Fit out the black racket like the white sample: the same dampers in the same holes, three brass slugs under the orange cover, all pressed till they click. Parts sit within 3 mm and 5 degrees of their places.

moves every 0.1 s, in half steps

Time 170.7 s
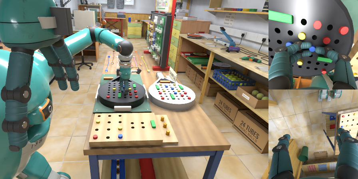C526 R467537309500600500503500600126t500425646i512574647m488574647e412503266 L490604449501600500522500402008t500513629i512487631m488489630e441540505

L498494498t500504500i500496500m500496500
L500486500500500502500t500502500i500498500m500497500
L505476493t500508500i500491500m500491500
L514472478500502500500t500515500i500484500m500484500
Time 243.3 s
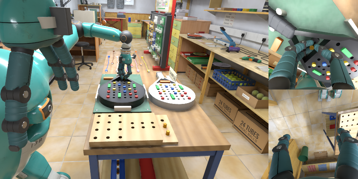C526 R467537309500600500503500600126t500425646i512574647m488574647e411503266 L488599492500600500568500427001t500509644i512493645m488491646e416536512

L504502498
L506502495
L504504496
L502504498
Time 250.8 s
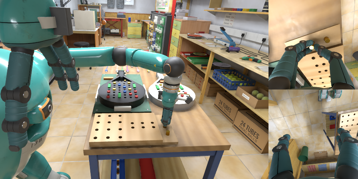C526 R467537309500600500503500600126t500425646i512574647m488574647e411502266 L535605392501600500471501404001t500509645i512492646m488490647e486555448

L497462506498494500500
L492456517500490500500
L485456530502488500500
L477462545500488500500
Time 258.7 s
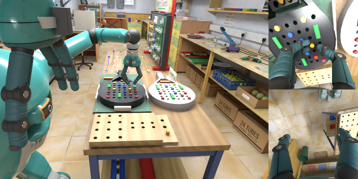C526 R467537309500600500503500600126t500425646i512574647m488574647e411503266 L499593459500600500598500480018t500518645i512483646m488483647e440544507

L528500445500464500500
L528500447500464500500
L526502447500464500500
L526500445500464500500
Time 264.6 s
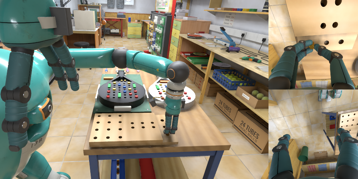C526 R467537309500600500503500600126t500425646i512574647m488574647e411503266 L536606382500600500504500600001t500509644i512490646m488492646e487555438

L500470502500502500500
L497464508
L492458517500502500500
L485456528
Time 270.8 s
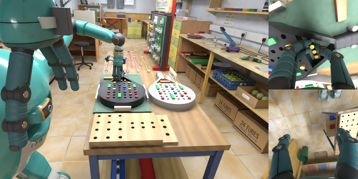C526 R467537309500600500503500600126t500425646i512574647m488574647e411503266 L479603492500600500529500596007t500513645i512487646m488490646e407532511

Lm500498500
hold
hold
L500498500
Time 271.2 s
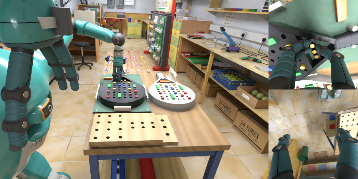C526 R467537309500600500503500600126t500425646i512574647m488574647e411503266 L478603492500600500529500596009t500514645i512487646m488489646e407532511

L500494500
L500478500m500498500
L498464502t500503500i500498500m500495500
L491460511500496500500t500511500i500490500m500488500
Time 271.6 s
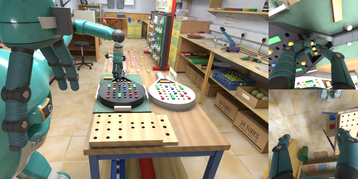C526 R467537308500600500503500600126t500425646i512574647m488574647e411503266 L478597493501600500529500596013t500515645i512486646m488486646e406532511

L480466522500492502500
L460478542500486502500i500492500
L444490560500482500500e434486489
L440502563500480500500
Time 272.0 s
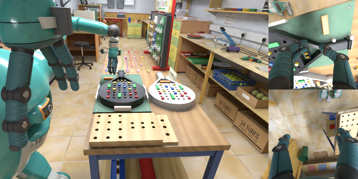C526 R467537309500600500503500600126t500425646i512574647m488574647e411502266 L469593503500600500518500598031t500524645i512477646m488477646e396529509

L448514556500480500500
L459528545500482500500
L469538533500486500500
L482540520500490500500
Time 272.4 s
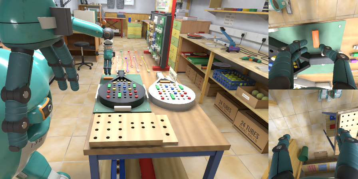C526 R467537308500600500503500600126t500425646i512574647m488574647e411502266 L460600512500600499505501600031t500525645i512476646m488476646e388526506

L491536509502494500500
L496522502502496500500
hold
hold
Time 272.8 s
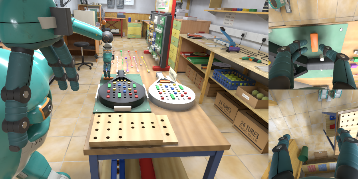C526 R467537308500600500503500600126t500425646i512574647m488574647e411502266 L460604513501600500503500600031t500525645i512476646m488476646e388526506

L502502502500496500500
L502504504500490502500
L500506504500486502500
L500506504500486500500e500506502
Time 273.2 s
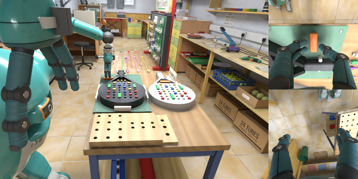C526 R467537309500600500503500600126t500425646i512574647m488574647e411502266 L460605514500600500496500600031t500525645i512476646m488476646e389526506

L500510502500490500500
L500514500
L498516500
L500516500t500497500i500504500m500504500
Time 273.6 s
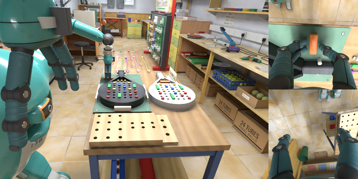C526 R467537309500600500503500600126t500425646i512574647m488574647e411503266 L460608514500600500492500600031t500525645i512476646m488476646e389527507

L500510500t500496500m500505500
L500504500i500504500
Lt500496500i500504500m500505500
Lt500496500i500504500m500505500
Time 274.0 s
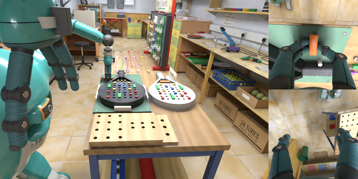C526 R467537309500600500503500600126t500425646i512574647m488574647e411503266 L460609514500600500492500600021t500520645i512481646m488482647e390527507

Li500504500m500505500
Lt500501500i500505500m500499500
Lt500491497i500506498m500507498
Lt500481492i500513495m500514494
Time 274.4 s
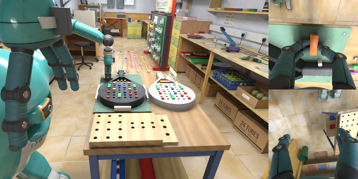C526 R467537309500600500503500600126t500425646i512574647m488574647e411503266 L460609514500600500492500600018t500519645i512484647m488484647e390527507

L500496500t500474487i500518492m500520491
L500488500i500518492
L504470498i500519491m500520491
L509454493t500476489
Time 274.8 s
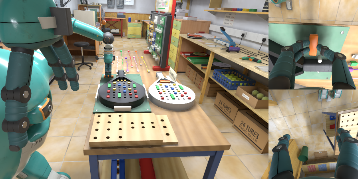C526 R467537309500600500503500600126t500425646i512574647m488574647e411503266 L461604514500600500492500600016t500517644i512484646m488484646e389527507

L517450486i500519492
L526454477
L535464468
L544474459e536514514
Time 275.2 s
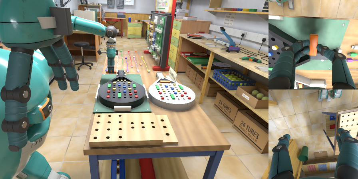C526 R467537308500600500503500600126t500425646i512574647m488574647e411503266 L467595508500600500492500600016t500517644i512484646m488484646e392526507

L555484450e550520517
L563494445e564520515
L561506445e568522513
L553514450
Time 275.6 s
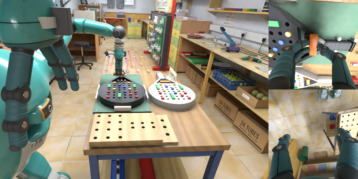C526 R467537308500600500503500600126t500425646i512574647m488574647e411503266 L480594495499600500492500600016t500517644i512484646m488484646e405531510

L537522466
L520524484
L505516493
L500506498
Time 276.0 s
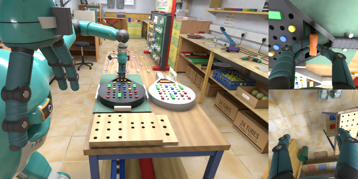C526 R467537309500600500503500600126t500425646i512574647m488574647e411503266 L483598492499600500492500600016t500517644i512484646m488484646e412534511

L500500500500500498500
hold
hold
hold
L500504500
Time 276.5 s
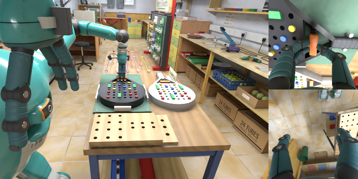C526 R467537309500600500503500600126t500425646i512574647m488574647e411503266 L484598492500600500492500600016t500517644i512484646m488484646e412533511

L500510500500502500500
L500512500
L500512500
L500510500
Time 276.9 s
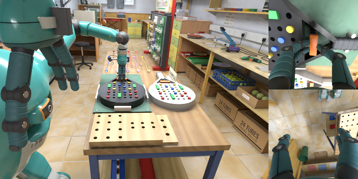C526 R467537309500600500503500600126t500425646i512574647m488574647e411503266 L484601492500600500493500600016t500517644i512484646m488484646e412534511

L500506500
L500504500
L500504500
L500504500
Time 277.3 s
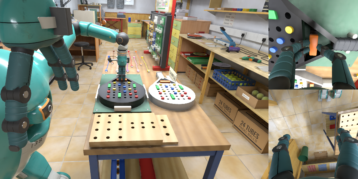C526 R467537309500600500503500600126t500425646i512574647m488574647e411503266 L484602492500600500493500600016t500517644i512484646m488484646e412534511

L500504500
L500504500
L500504500
L500506502
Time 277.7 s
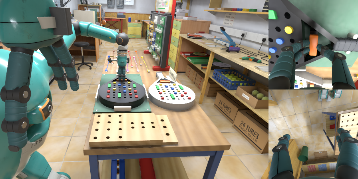C526 R467537308500600500503500600126t500425646i512574647m488574647e411503266 L484602492500600500493500600016t500517644i512484646m488484646e412534511

L500512502
L500516500
L500518500
L500524502
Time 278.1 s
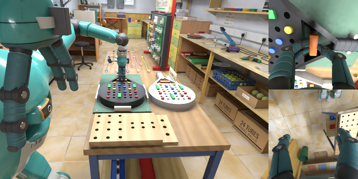C526 R467537308500600500503500600126t500425646i512574647m488574647e411503266 L484603492501600500493500600015t500517644i512485646m488485646e412534511

hold
L502500502
hold
hold
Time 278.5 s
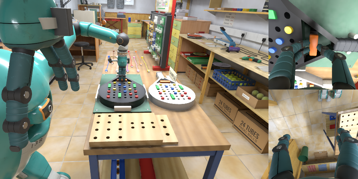C526 R467537309500600500503500600126t500425646i512574647m488574647e412503266 L484603492500600499493501600016t500517645i512484646m488485646e412534511

L500502500
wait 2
L500502500t500485494i500512496m500512496
L500500500t500497499i500502499m500502499
Lt500501500i500499500m500499500
L500498500t500502500i500498500m500498500
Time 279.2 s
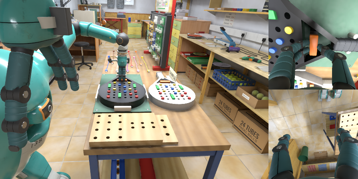C526 R467537308500600500503500600126t500425646i512574647m488574647e411503266 L484602492500600500493500600018t500519645i512483646m488484646e412534511

L500488500t500502500i500498500m500498500
L500476500t500499500i500499500m500499500
L500462500t500507500i500493500m500492500
L500450500t500516500i500484500m500484500
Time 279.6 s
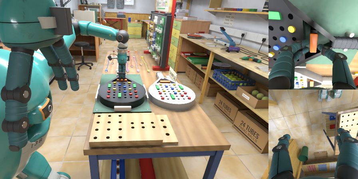C526 R467537309500600500503500600126t500425646i512574647m488574647e411503266 L484597492500600500493500600023t500521645i512480646m488481646e412533511

L498432500t500517500i500482500m500482500
L496420500
L494416503
L490420503t500502500
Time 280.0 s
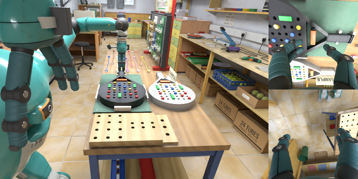C526 R467537308500600500503500600126t500425646i512574647m488574647e411503266 L483581492500600500493500600057t500537645i512464646m488464646e411532511

L484434504
L481452506
L477474509
L477490507
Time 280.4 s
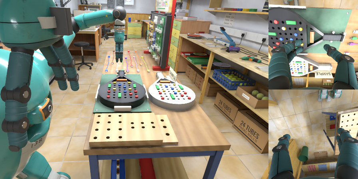C526 R467537308500600500503500600126t500425646i512574647m488574647e411503266 L479570493500600500493500600058t500538645i512463646m488463646e408531510

L486498503
hold
L500502500
hold
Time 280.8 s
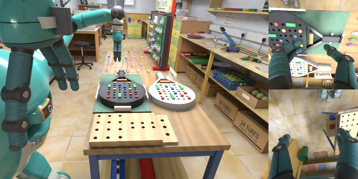C526 R467537309500600500503500600126t500425646i512574647m488574647e411503266 L477569494500600500493500600058t500538645i512463646m488463646e406530510

hold
hold
hold
hold
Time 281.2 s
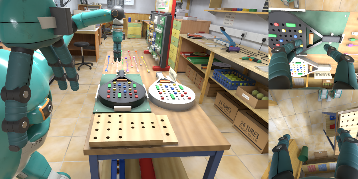C526 R467537309500600500503500600126t500425646i512574647m488574647e411503266 L477569494500600500493500600058t500538645i512463646m488463646e406530510

hold
hold
hold
hold
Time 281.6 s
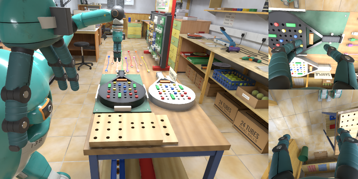C526 R467537309500600500503500600126t500425646i512574647m488574647e411503266 L477569494500600500493500600058t500538645i512463646m488463646e406530510

done
